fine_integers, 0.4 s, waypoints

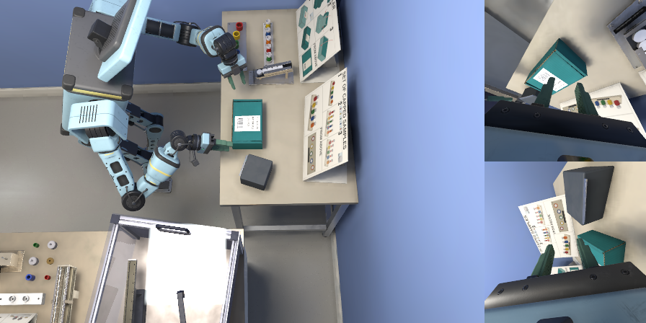R 526 -262 959, 94 -1 -34, -34 2 -94, 44. L 572 25 982, 21 -35 -91, 87 49 1, 40. Base. Camera 656 -1002 2686, -4 36 -93, 100 -1 -5
52632,-26160,95913,-14411,14791,-10182,4419,57235,2484,98182,13981,23783,-2816,4012,0,0,0

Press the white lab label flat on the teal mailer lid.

52634,-26002,95835,-14407,14810,-10203,4419,57340,2562,98065,13983,23793,-2816,4012,5,6,1
